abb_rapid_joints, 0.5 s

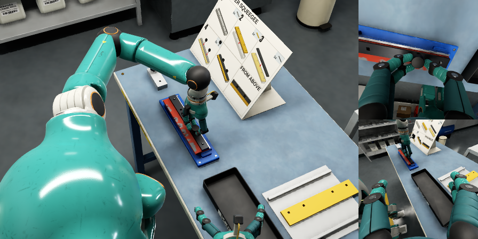R joints 30 31 -3 143 76 -82 80, 335 -47 242, 24 86 -45, 96 -26 2, 126, tips 0 -75 146, 12 74 147, -12 74 147. L joints 35 79 -30 122 -101 89 -23, 358 348 71, -1 0 -100, 36 -93 0, 18, tips 0 19 145, 12 -19 146, -12 -14 146. Torso joints 472. Base. Camera 114 -440 1120, 15 62 -77, 97 -23 1
T_ROB_R: MoveAbsJ [29.5,31.5,-3.1,143.0,76.3,-81.9,79.8], vmax, fine, tool0;
T_ROB_R: g_MoveTo 126.1;
T_ROB_R: Set_thumb [0.0,-74.9,145.6];
T_ROB_R: Set_index [11.5,73.6,146.7];
T_ROB_R: Set_middle [-11.5,73.6,146.7];
T_ROB_L: MoveAbsJ [35.0,79.5,-29.7,121.7,-100.9,89.0,-22.7], vmax, fine, tool0;
T_ROB_L: g_MoveTo 18.3;
T_ROB_L: Set_thumb [0.0,18.9,144.9];
T_ROB_L: Set_index [11.5,-18.6,146.0];
T_ROB_L: Set_middle [-11.5,-14.3,145.8];
Set_torso [472.3];
Set_base [0.0,0.0,0.0];

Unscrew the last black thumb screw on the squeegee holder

T_ROB_R: MoveAbsJ [29.6,31.4,-3.2,143.0,76.2,-82.0,79.9], vmax, fine, tool0;
T_ROB_L: MoveAbsJ [32.8,77.1,-25.7,121.0,-102.3,92.2,42.1], vmax, fine, tool0;
T_ROB_L: g_MoveTo 3.5;
T_ROB_L: Set_thumb [0.0,8.8,141.0];
T_ROB_L: Set_index [11.5,-12.4,144.3];
T_ROB_L: Set_middle [-11.5,-10.3,144.9];
Set_base [0.0,0.1,0.0];
